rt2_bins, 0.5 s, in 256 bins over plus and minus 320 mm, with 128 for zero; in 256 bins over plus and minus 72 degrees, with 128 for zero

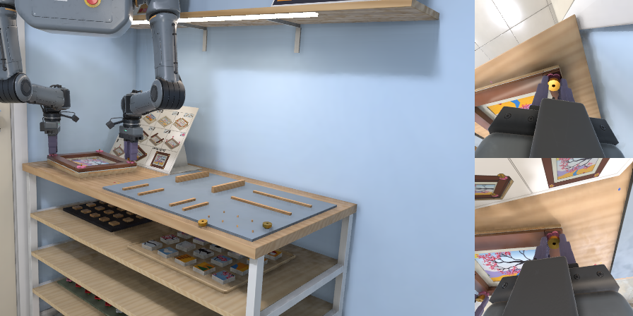R 281 -144 60, 0 0 -100, -76 -65 0, 23. L 380 175 60, 0 -1 -100, 99 12 0, 23. Base. Camera -1482 -280 402, 97 -16 -18, -15 -99 6

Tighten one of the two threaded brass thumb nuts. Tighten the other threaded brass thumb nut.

0 128 128 128 128 128 25 254 128 128 128 128 128 28 254 128 128 128
